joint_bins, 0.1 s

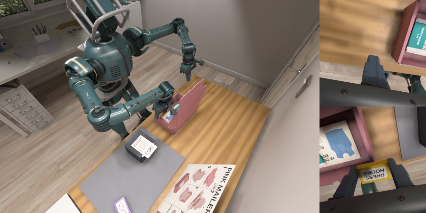R joints 89 25 -88 94 98 -94 79, 436 -66 944, -15 2 -99, -18 -98 1, 58. L joints 105 61 -102 115 90 -82 45, 440 260 973, 16 -1 -99, -16 -99 -2, 0. Torso joints 371. Base. Camera 729 -502 1621, -37 54 -76, 83 56 -1

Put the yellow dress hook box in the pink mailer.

127 113 129 115 127 128 128 112 128 128 128 128 128 128 128 1 128 128 128 128
